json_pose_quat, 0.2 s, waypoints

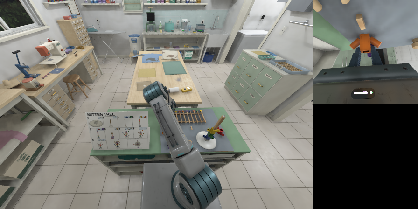R 421 61 860, -70 9 -71, -13 -99 0, 25. Base. Camera 3 149 1605, 69 -1 -72, -1 -100 0
{"arm": {"position": [0.421, 0.061, 0.860], "rotation": [0.024, -0.923, 0.059, 0.381], "gripper": 0.025}, "base": [0.000, 0.000, 0.000]}

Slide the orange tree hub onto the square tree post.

{"arm": {"position": [0.421, 0.061, 0.858], "rotation": [0.020, -0.922, 0.054, 0.384], "gripper": 0.000}}
